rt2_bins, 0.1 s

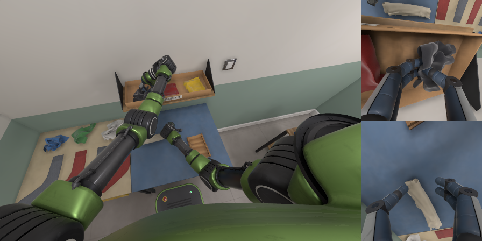R 537 -46 878, 5 0 -100, -95 30 -5, 55, tips 0 -36 145, 12 35 147, -12 35 147. L 716 54 1186, 13 34 -93, 1 94 34, 0, tips 0 7 143, 12 -4 146, -12 -5 146. Base. Camera 102 -17 1789, 51 -12 -85, -23 -97 0

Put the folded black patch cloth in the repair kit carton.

0 128 128 128 128 128 128 144 128 128 128 128 128 128 128 128 128 128 128 125 128 128 128 255 128 128 128 128 128 128 128 128 128 128 128 128
